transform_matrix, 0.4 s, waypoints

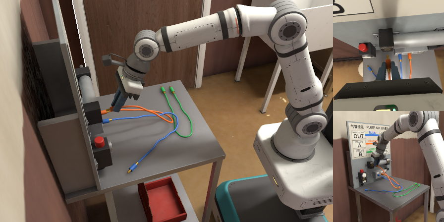R 706 -60 185, 47 6 -88, 14 -99 1, 13. Camera 696 663 840, -15 -71 -69, -98 19 1
matrix: 0.873 0.145 0.466 0.706 0.133 -0.989 0.059 -0.060 0.469 0.011 -0.883 0.185; gripper: 0.013

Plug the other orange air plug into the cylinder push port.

matrix: 0.872 0.146 0.467 0.713 0.133 -0.989 0.059 -0.059 0.471 0.011 -0.882 0.185; gripper: 0.000
